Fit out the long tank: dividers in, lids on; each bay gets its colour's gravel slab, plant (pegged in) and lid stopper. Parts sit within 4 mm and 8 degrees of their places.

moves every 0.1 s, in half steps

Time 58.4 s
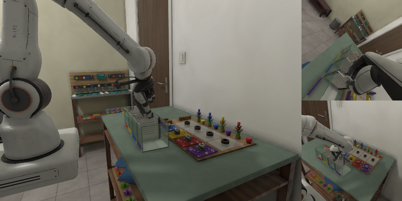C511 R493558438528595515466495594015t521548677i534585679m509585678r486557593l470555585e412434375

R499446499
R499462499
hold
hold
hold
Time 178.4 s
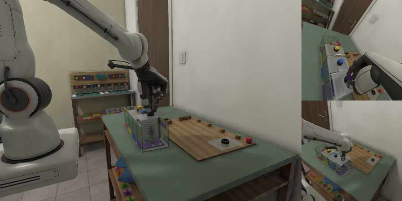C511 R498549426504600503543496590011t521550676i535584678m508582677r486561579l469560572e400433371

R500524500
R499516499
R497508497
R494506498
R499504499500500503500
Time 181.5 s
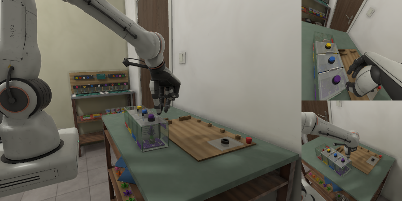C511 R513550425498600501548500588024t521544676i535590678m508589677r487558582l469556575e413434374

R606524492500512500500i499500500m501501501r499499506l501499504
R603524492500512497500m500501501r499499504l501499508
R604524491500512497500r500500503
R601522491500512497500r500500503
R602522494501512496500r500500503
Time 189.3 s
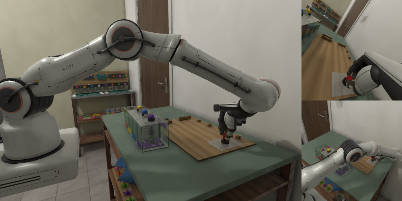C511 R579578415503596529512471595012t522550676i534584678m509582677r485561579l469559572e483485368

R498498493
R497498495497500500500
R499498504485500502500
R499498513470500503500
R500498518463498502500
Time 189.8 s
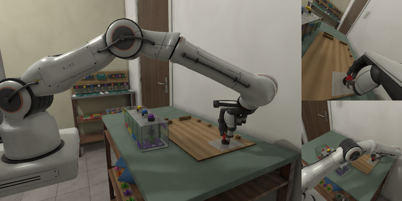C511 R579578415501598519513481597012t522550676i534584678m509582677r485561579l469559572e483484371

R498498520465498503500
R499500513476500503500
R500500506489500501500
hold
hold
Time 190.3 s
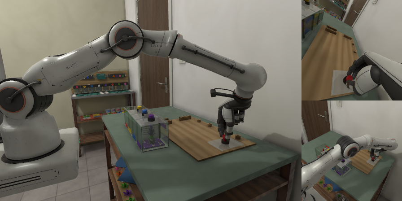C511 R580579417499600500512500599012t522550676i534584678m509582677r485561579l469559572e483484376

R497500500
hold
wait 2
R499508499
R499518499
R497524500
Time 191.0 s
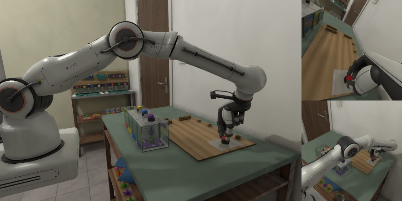C511 R580581417499600501512499599012t522549676i534584678m509581677r485561579l469559572e483484376

R497524500
R496522499
R497522497t503531488i497484494m499486494
hold
hold
R497504500
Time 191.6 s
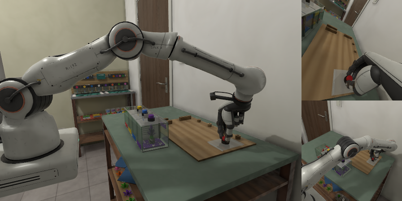C511 R580581417500600501512499599012t522549676i535583678m509581676r485561579l469559572e483485376

R497488500
R497474500
R497464500
R497472500
hold
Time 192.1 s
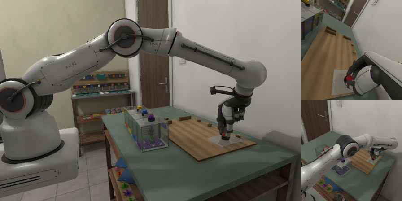C511 R580576417500600501512499599012t522549676i535583678m509581677r485561579l469559572e482483376

hold
hold
R499498499
R496494502
R484474509
R467452522
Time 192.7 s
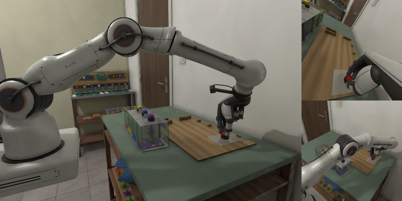C511 R578574418499600501512499599012t522549676i535583678m509581677r485561579l469559572e481481377

R444448539500502497500
R424456553
R414460560
R416460559500500500500
R416462559
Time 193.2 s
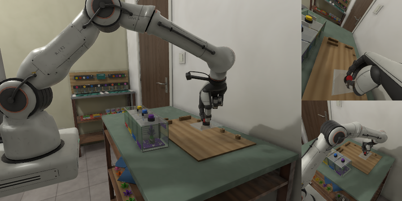C511 R560562431501600501513499599012t522549676i535583678m509581677r485561579l469559572e465460382

R414462560501500499500
R417462560
R417460557501502501500
R417462557501502501500
R416462559503500500500
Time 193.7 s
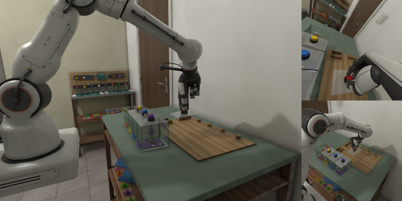C511 R537553447503600501515499599012t522549676i535583678m509581677r485561579l469559572e446446385

R416460559
R416460559501500499500
R417464557
R414466560
R414470560503500500500
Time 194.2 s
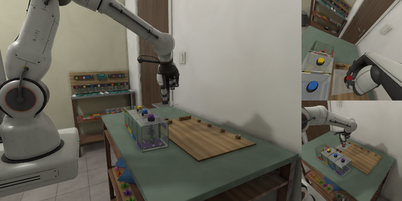C511 R515543464504600501515498599012t522549676i535583678m509581677r485561579l469559572e428438385

R413478559503502500500m499485492
R411488560
R410494562501500499500
R411498560
R413502559503500500500
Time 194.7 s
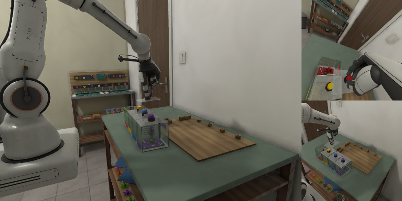C511 R491541481506600502516497599012t522549676i535583678m508581677r485561579l469559572e416435384

R416510559503500500500
R418518556503500500500
R441528539503500500500
R464532522
R486522506
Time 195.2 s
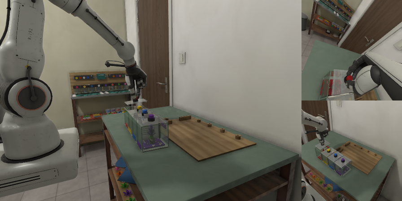C511 R474547494507600502516496599012t522549676i535583678m508581677r485561579l469559572e413435386

R497506500
hold
hold
R500498497
hold
R501498496501502499500
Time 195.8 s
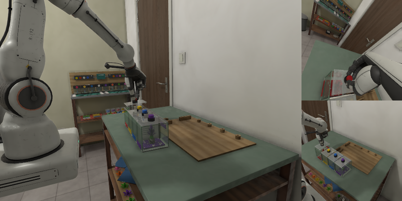C511 R473548494506600503516496599012t522549676i535583678m508581677r485561579l469559572e414435386

hold
R500498497500500500500
R500498497
hold
hold
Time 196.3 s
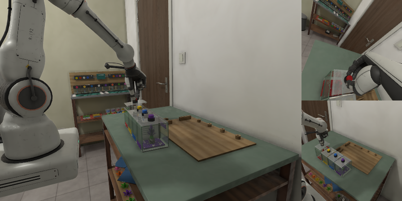C511 R474548494507600503517496598012t522549676i535583678m508581677r485561579l469559572e414435386

R500502497
R501510499500498503500
R503518497
R503522497
R500520497
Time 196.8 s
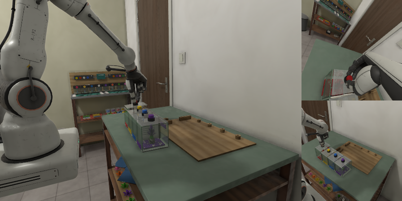C511 R474552494505600503516496599012t522549676i535583678m508581677r485561579l469559572e416436388

R497514497
R496508496
R496504496
R498502496499500501500
R501504499498500506500
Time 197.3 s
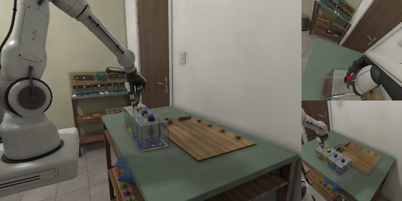C511 R473554494505600503516497599012t522549676i535583678m508581677r485561579l469559572e416436389

R506504500498500509500
R507506498496500510500
R506502500
R501502499
hold
hold
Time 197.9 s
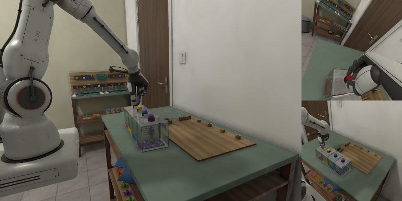C511 R474555494499600501516499599012t522549676i535583678m508581677r485561579l469559572e419437392

Rt501515495i498492497m500493496
R500500497t500499500i500499500m500499500
Ri500501500m500501500
Rt500499500i500502500m500502500
Rt500499500i500502500m500503500
Rt500498500i500502500m500503501
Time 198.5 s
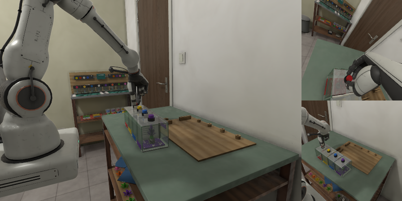C511 R474556494499600501516499599017t522546676i535587678m508583676r485561579l469559572e419437392

Rt500496500i500504500m500505501
Rt500497500m500505501
Rt500499500m500506501
Ri500500499
R499482499i500499500r501500500l499500500
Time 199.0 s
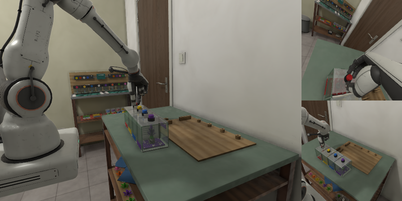C511 R474556494499600501516499599024t522543676i535590678m508587676r485561579l469559572e419437392

R499458499
R485438492i499500500r501499502l500499502
R466434484r500499505l501497507
R448442475t500499500m501501500r499498505l501498505
R436454470r499497509l502498507
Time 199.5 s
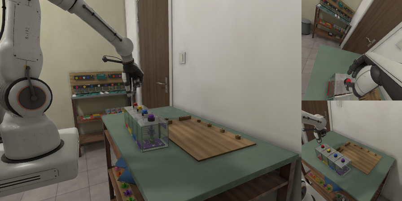C511 R466541491500600501516499599025t522543676i534590678m508590677r486559585l468557578e411434383

R442470472i499500500l502499506
R456478480r500500505
R475488489r500500503
Rr500500503l500500502
R497500497m500500501
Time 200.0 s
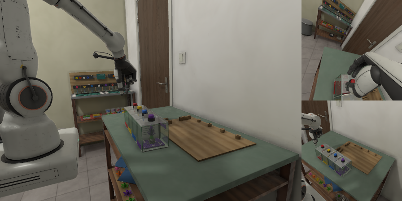C511 R458537487500600501516499599026t522543676i533590678m509590677r486558592l470556584e404433374

R500500497
hold
hold
hold
hold
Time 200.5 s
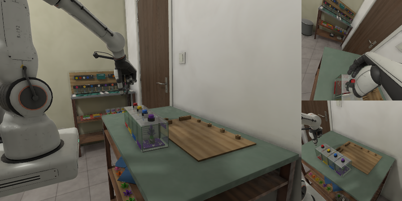C511 R458537487499600501516500599026t522543676i533590678m509590678r486557593l469556585e404433374

hold
hold
hold
hold
hold
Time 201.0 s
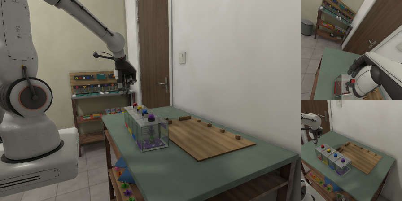C511 R458537487499600501516500599026t522543676i533590678m509590678r486557593l469556585e404433374

done
